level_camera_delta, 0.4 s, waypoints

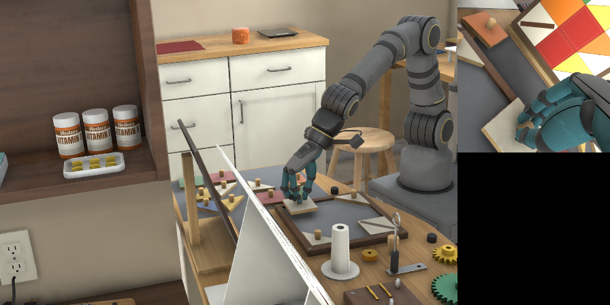R 119 520 1081, 0 100 0, -92 0 -39, 4, tips 12 31 104, 20 46 106, 5 49 105. Base. Camera 568, -2 35 93, 100 7 0

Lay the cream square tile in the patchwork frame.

R500504501499500500496t501509497i499496498m500497499 B500500500
